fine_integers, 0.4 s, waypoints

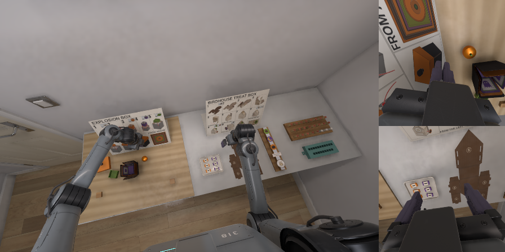R 359 -293 202, 0 0 -100, 0 -100 0, 94. L 485 255 115, 3 -1 -100, -93 36 -3, 6. Base. Camera 215 -11 990, 35 -7 -93, -20 -98 0
35853,-29293,20164,-31407,1,-5,9400,48522,25548,11520,-17736,25741,-408,600,0,0,0

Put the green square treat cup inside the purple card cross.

35870,-29326,20212,-31416,0,-1,9400,47795,26766,11522,-17736,25730,-434,1200,0,0,0
